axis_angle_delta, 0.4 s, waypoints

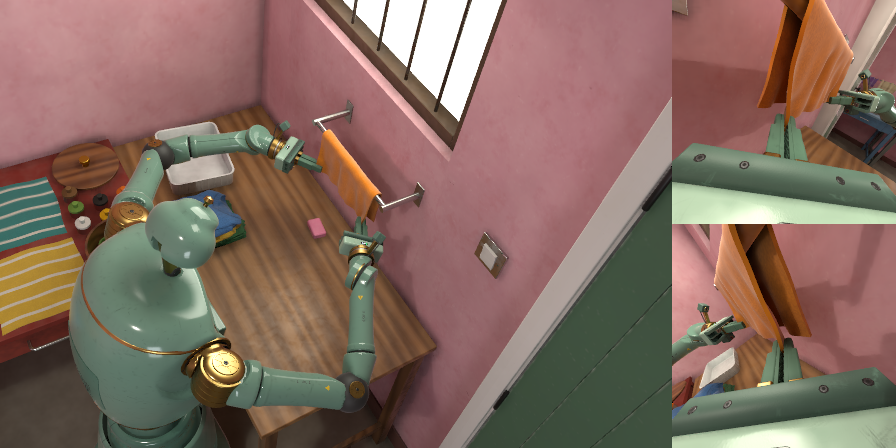R 665 -12 296, 59 80 -13, 77 -60 -20, 3. L 680 222 293, 54 -84 -5, -84 -55 6, 3. Base. Camera -169 -821 1672, 43 47 -77, 82 -56 12

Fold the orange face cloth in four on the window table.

right position: -3.5 0.2 2.2; rotation: -0.05 0.98 -0.21 8.5; gripper: 0.0
left position: -3.6 0.3 2.0; rotation: 0.14 0.98 0.16 11.3; gripper: 0.0
